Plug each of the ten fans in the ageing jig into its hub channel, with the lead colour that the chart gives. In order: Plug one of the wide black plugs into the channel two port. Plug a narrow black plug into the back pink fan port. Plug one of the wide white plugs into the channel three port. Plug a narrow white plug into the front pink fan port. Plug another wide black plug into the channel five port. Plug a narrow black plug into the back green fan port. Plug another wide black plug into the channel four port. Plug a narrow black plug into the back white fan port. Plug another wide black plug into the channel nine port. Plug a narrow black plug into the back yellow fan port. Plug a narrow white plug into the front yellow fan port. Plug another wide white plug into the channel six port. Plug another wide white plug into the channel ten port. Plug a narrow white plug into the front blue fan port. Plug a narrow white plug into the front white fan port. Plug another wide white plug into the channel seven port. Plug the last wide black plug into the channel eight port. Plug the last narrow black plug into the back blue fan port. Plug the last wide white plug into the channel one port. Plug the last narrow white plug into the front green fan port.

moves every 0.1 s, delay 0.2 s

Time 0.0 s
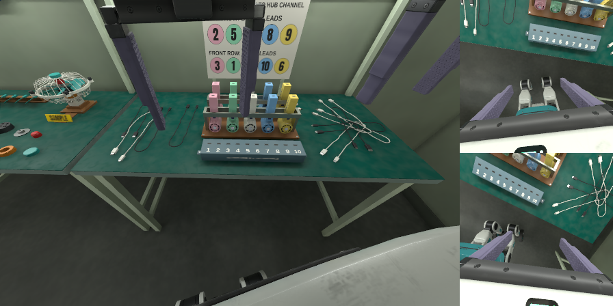C546 R572533321500600500596500527128e613487262 L485537308500600500596500527128e424482266 E484547

hold
R500498500 L500498500
R500492500e500492500 L500492500e500492500
R500485500e500484500 L500485500e500484500
R500479500e500480500 L500479500e500480500
R500475500e498478500 L500475500e501479499
R500476500e498478500 L500475500e501479499
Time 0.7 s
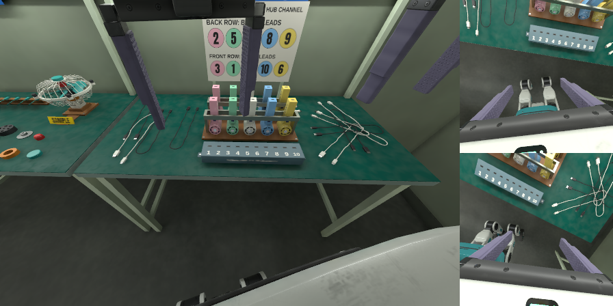C546 R572533321500600500596500527128e613488262 L485537308500600500596500527128e424483266 E484547

R500479500e500480500 L500479500e500480500
R500481500e501481500 L500481500e500480500
R500482500e501481500 L500482500e500480500
R500481500e500480500 L500481500e500480500
R500480500e500480500 L500481500e500480500
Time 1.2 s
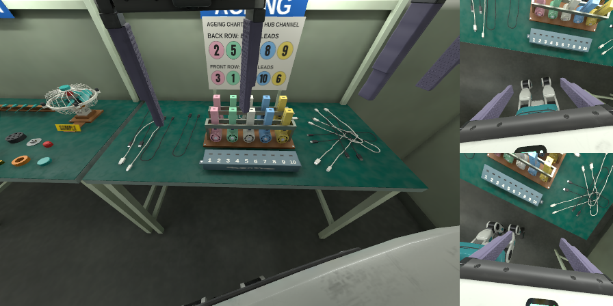C546 R572531321500600500596500527128e613488262 L485535308500600500596500527128e425482266 E484547

R500481500e500480500 L500481500e500481500
R500481500e500481500 L500481500e500481500
R500484500e501482500 L500484500e499482501
R500491500e502487500 L500491500e498486501
hold
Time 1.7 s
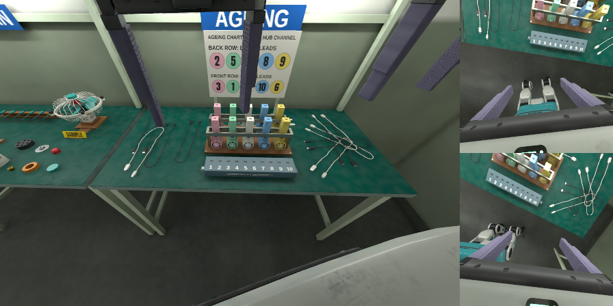C546 R572532321500600500596500527128e613488262 L485536308500600500596500527128e425482266 E484547

hold
hold
hold
hold
L494501498500499500500
L486504497501498500500
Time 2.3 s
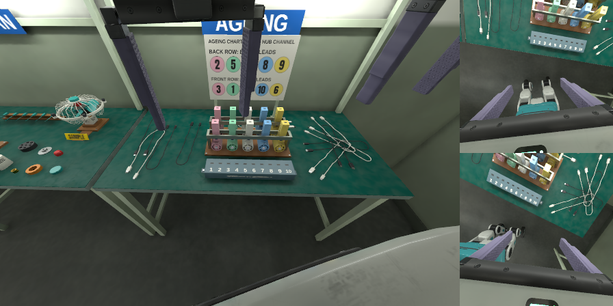C546 R572533321500600500596500527128e613487262 L485537308500600500596500527128e424482266 E484547

L474509494502497501500
L464513492503495501500
L455515490504494501500e458501479
L449517488504493502500e456503474
L447518487503492502500e456508473
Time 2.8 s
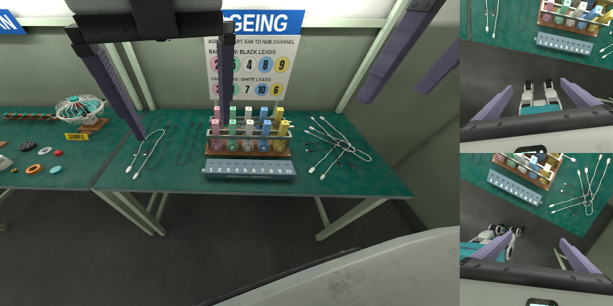C546 R572533321500600500596500527128e613487262 L475541306499600503595500532128e413482262 E484547

L446519487503493502500e458511471
L446519488504493502500
L446518487503493503500
L446518487503492503500
L447518488503492503500e469521465
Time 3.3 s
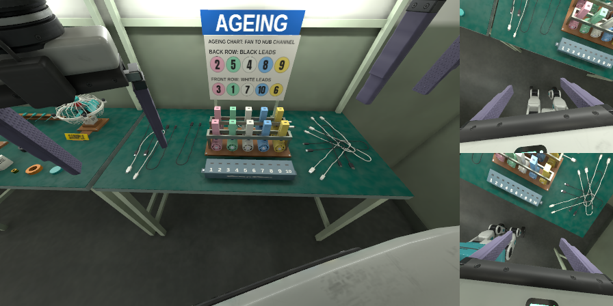C546 R572533321500600500596500527128e613487262 L445551299496599511590499545128e388488246 E484547

L446519487503493503500e472523464
L446518487503493503500e474528463
L446518487503493503500e477531463
L447518487503493504500
L452516488503494504500
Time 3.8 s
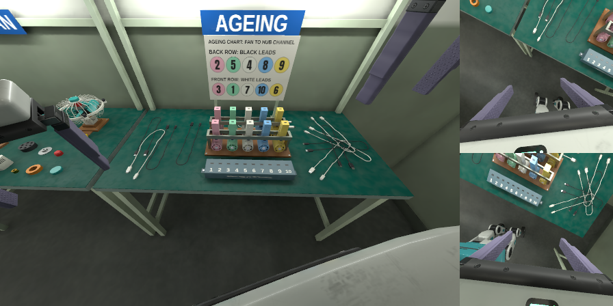C546 R572533321500600500596500527128e613487262 L415562292490598517582499557128e371501226 E484547

R500500500 L460514490502495503500
L471510494
L482506497500498501500
L491502498
hold
